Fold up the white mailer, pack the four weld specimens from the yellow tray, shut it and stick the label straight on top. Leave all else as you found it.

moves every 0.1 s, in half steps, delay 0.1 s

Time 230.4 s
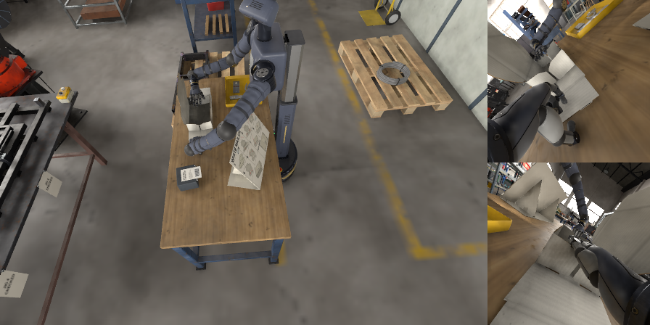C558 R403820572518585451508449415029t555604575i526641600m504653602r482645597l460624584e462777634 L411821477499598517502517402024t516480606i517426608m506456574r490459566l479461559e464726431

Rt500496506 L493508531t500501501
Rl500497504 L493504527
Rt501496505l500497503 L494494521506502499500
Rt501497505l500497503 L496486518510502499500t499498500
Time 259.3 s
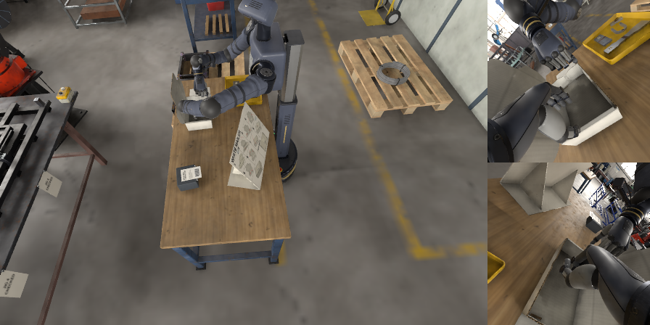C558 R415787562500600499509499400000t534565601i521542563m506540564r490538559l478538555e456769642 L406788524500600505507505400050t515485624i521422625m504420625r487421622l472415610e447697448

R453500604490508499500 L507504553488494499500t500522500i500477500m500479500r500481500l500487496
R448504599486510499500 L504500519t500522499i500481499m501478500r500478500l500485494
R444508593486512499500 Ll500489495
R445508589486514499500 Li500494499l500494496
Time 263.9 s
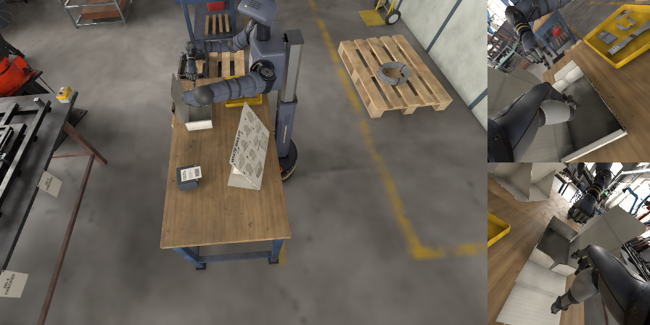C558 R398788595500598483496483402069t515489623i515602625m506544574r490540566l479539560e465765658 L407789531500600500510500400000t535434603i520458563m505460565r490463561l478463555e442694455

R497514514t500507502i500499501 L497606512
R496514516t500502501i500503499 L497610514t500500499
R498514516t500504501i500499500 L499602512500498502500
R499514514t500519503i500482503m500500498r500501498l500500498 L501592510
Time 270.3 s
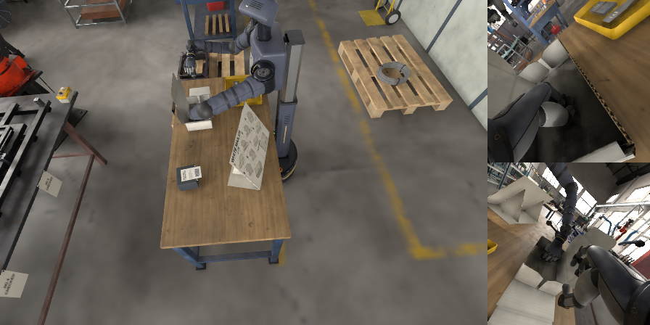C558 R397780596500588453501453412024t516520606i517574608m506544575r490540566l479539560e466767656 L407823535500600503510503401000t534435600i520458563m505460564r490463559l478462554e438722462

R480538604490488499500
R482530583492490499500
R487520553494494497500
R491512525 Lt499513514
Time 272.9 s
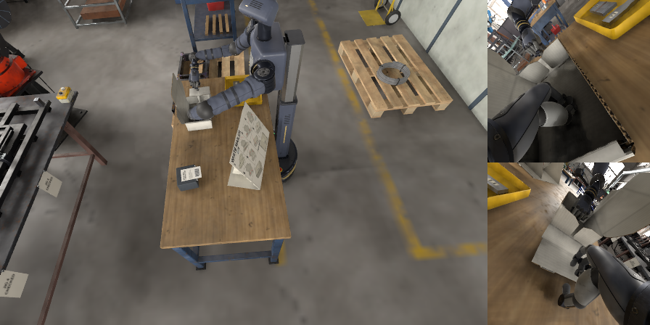C558 R395821612500599483497483402024t516520606i517574608m506544575r490540566l479539560e468769655 L407823535500600503510503401000t534434600i520458563m505460564r490463559l478462554e438722462

R500508480 Lt499515514
R501508474
R498506476498500500500t501499501
R498496484496500500500
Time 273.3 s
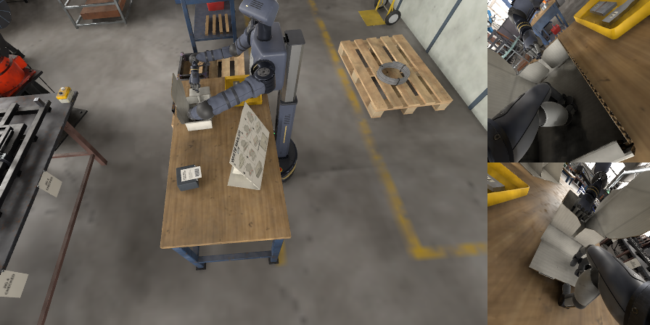C558 R395821608499599483497483401025t516519606i517574608m506544575r490540566l479539560e468770653 L407823535500600503510503401000t534434600i520458563m505460564r490463559l478462554e438722462

R499486488492500499500
R496478496490500499500
R496476498490500499500
R496478500490500499500
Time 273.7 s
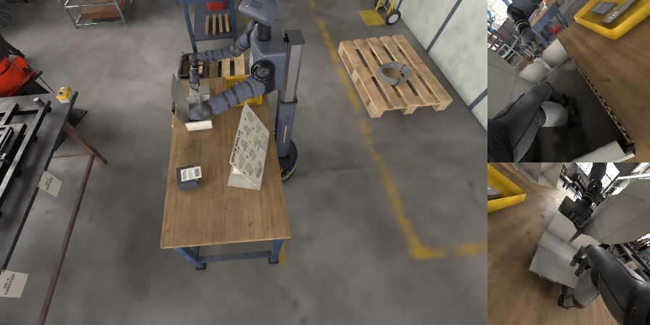C558 R395817605499597477497477403025t517519607i517574608m506544575r490540566l479539560e469771653 L407823535500600503511503401000t534435600i520458563m505460564r490463559l478462554e438722462

R496478498490500499500t500501499
R496478496490500499500
R496476496488500499500
R497472494486500501500 Lt500514513
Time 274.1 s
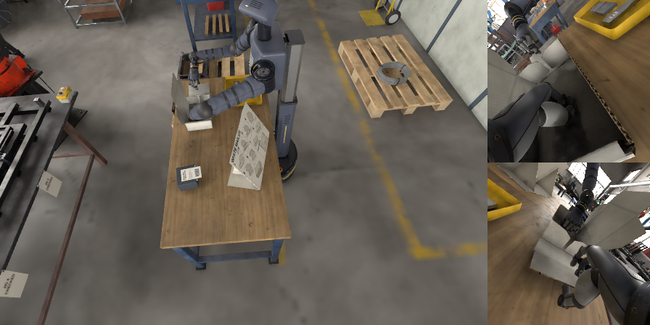C558 R396811604499595469497469405024t517519606i517574608m506544575r490540566l479539560e469771654 L407823535500600503511503401000t534435600i520458563m505460564r490463559l478462554e438722462

R495464489484500500500
R495458485482500500500
R498456482480500500500
R500458480480500498500
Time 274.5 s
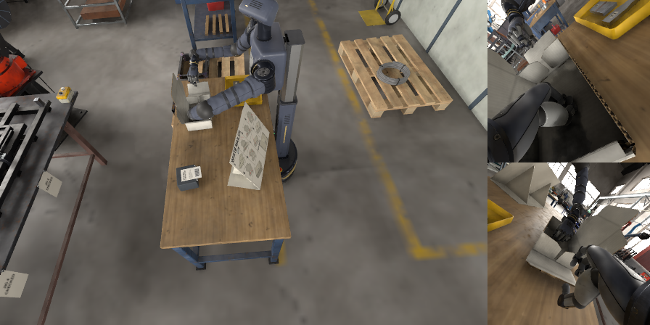C558 R396801601498590457498456410024t517519606i517574608m506544575r490540566l479539560e470771654 L406823535500600503510503401000t534434600i520458563m505460564r490463559l478462554e438722462

R498458476480500498500
R500456462482500500500 Lt499514514
R501456446482500500500
R503464430486500499500e498512482
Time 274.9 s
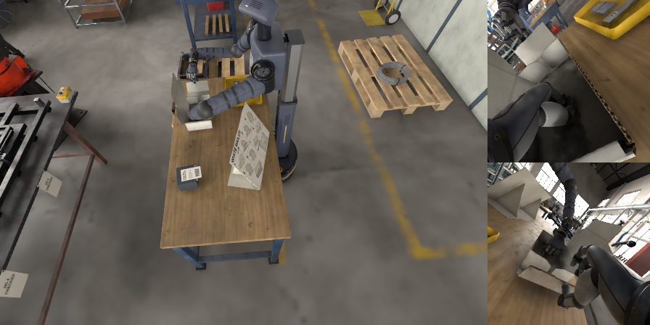C558 R397791592498583444498444417024t517519606i517574608m506544575r490540566l479539560e471773651 L407823535500600503510503401000t534435600i520458563m505460564r490463559l478462554e438722462

R504474420492500499500
R505482414
R507490414
R504498420
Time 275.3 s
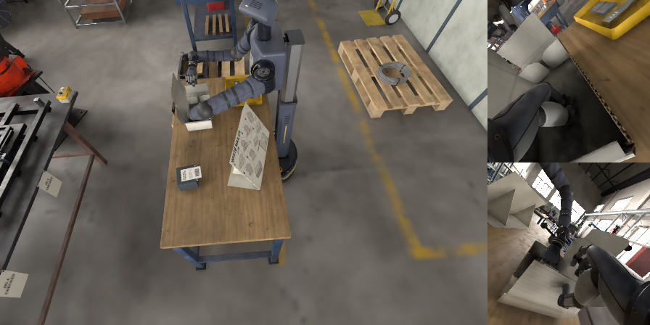C558 R399785573498581442498442419024t516520606i517574608m506544575r490540566l479539560e469776645 L407823535500600503510503401000t534434600i520458563m505460564r490463559l478462554e438722462

R502502442
R493496507502500500500t500499501
R487484571506500499500
R485468585516500498500
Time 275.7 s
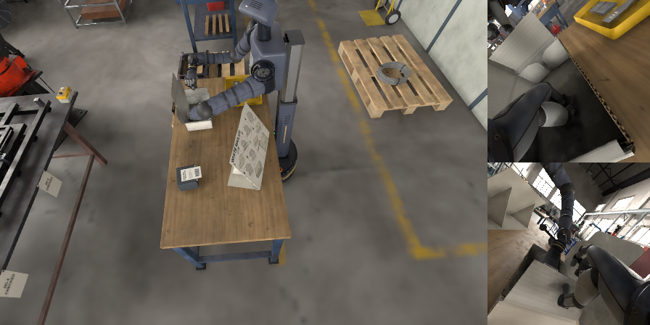C558 R399783573498583444497444417025t516519607i517574608m506544575r490540566l479539560e468775646 L407823535500600503510503401000t534434600i520458563m505460564r490463559l478462554e438722462

R487462571524498498500
R482480575518496500500
R481506593506492499500
R479524606496488498500
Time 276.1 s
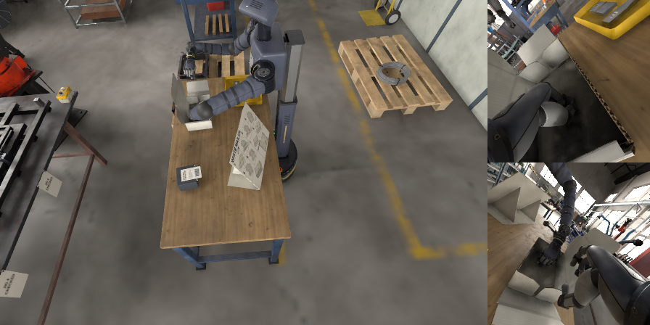C558 R397779592500589454500454411025t516519607i517574608m506544575r490540566l479539560e465768655 L407823535500600503511503401000t534434600i520458563m505460564r490463559l478462554e438722462

R479534610490488499500
R477536608490490499500 Lt499515514
R478534600490490499500
R485528573492492499500
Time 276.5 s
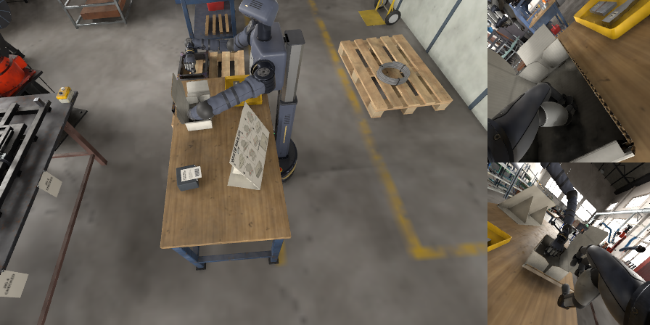C558 R393785615504585447507447416025t516519607i517574608m506544575r490540566l479539560e463763657 L407823535500600503510503401000t534434600i520458563m505460564r490463559l478462554e438722462

R490518543496494498500
R492510519
R493506505
hold
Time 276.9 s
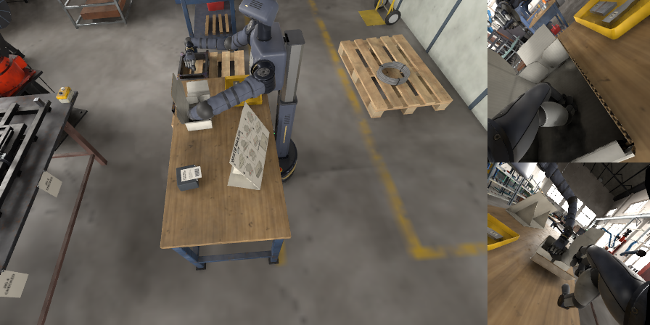C558 R393787621506584446509445417025t516519607i517574608m506544575r490540566l479539560e460761657 L407823535500600503510503401000t534434600i520458563m505460564r490463559l478462554e438722462

hold
Rt500500501i499502502
R494504501500500500500t501496508i499508510m499501511r500499505l500500501
Rt501486515i501519516m499509531r500501524l502497513
Rt500475515i502523514m498538546r498527550l499509538
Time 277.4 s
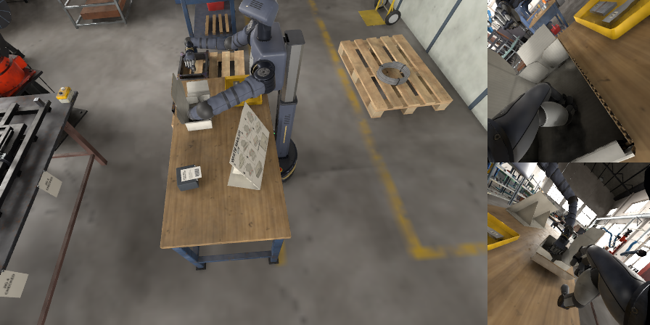C558 R393787621506584446509445417035t517514615i516584619m505544588r490538574l479538563e460761657 L407823535500600503510503401000t534434600i520458563m505460564r490463559l478462554e438722462

Rt499475508i504519506m499559537r498555550l493541547
Rt500484502i502511501m499552519r498564529l491562529
Rt498493499i503506499l494554505
Rt498497499m500510499r500518497l498529493
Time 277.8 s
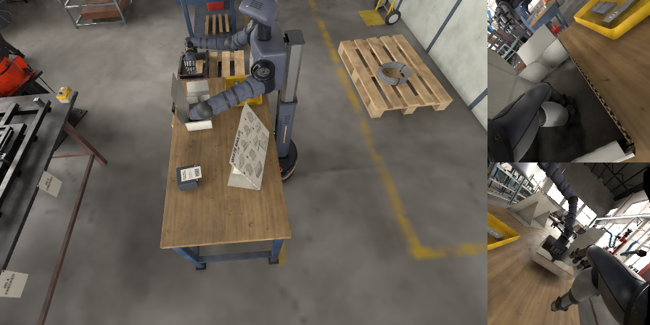C558 R393787621506584446509445417096t517490624i519605624m504601626r487596624l472585609e460761657 L407823535500600503510503401000t534434600i520458563m505460564r490463559l478462554e438722462

Rm500503499r500506498l501511495
Rt499501501i501498501m500499500r500500499l501503499
R496506500t500502501
Rt500505501i500496501m500495500r500496500l500497502
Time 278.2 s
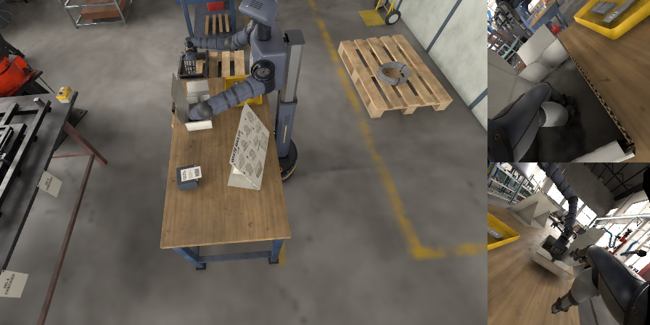C558 R393787621506584446509445417096t515489623i521604625m504605626r487605622l472603603e460761657 L407823535500600503510503401000t534434600i520458563m505460564r490463559l478462554e438722462

R494506497t500507502i500499500m500501500r500497500
Rt500520503i499493502m500496500r500495500l500497501
Rt500503501i500496501m500499500l500498501
R496506500t501510501i500492502m500495500r500495500l500497501
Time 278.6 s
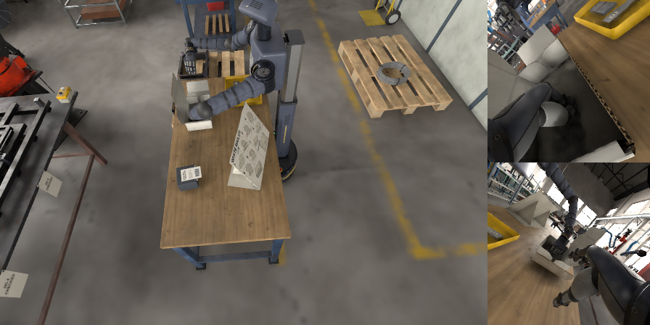C558 R393788620506584446509445417082t515503626i521599626m504601625r487599621l472599605e460761657 L407823535500600503510503401000t534434600i520458563m505460564r490463559l478462554e438722462

R496506498t500493498i500500499l500502499
R494506497t500496498i500500499m500495500r500495500l500496502
R494506499t500496498i500500499m500495500r500496500l500496502
R496506500t500501499i500498499m500495500r500495500
